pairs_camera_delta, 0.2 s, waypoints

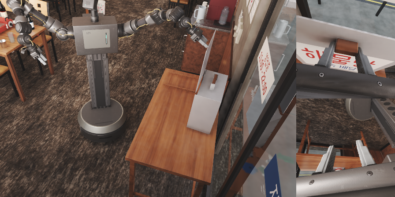R -782 -282 1791, 37 62 70, -25 -66 71, 46. L 400 -371 1612, 75 64 14, -37 60 -71, 44. Base. Camera 1411, 7 -75 -66

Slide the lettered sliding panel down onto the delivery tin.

R: position x=+0 y=+0 z=+0 | L: position x=+1 y=+8 z=+6 rotation rx=-0.2 ry=+0.7 rz=+0.0 grip=-10 | base forward=+0 left=+0 turn_left=+0.0
